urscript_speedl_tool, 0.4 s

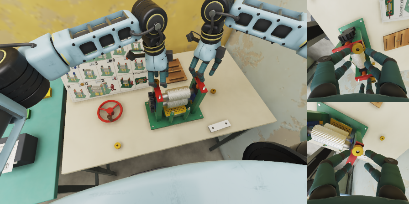R 184 412 358, 11 98 -14, 78 0 62, 32, tips 19 -24 131, 19 24 131, -19 24 131, -19 -24 131. L 26 412 330, 16 99 -2, 15 0 99, 31, tips 19 24 131, 19 -24 131, -19 -24 131, -19 24 131. Base. Camera 649, 0 87 50, 100 0 0

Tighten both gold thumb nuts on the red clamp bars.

speedl(in_tool([0.014, 0.030, 0.003, -0.35, 0.00, -2.05]), a=5) # right
rq_move(182) # right
set_thumb([0.000, 0.000, 0.000]) # right
set_index([0.000, 0.000, 0.000]) # right
set_middle([0.000, 0.000, 0.000]) # right
set_ring([0.000, 0.000, 0.000]) # right
speedl(in_tool([0.018, 0.033, 0.002, -0.37, -0.01, -2.17]), a=5) # left
rq_move(184) # left
set_thumb([0.000, 0.000, 0.000]) # left
set_index([0.000, 0.000, 0.000]) # left
set_middle([0.000, 0.000, 0.000]) # left
set_ring([0.000, 0.000, 0.000]) # left
set_base([0.000, 0.000, 0.000])
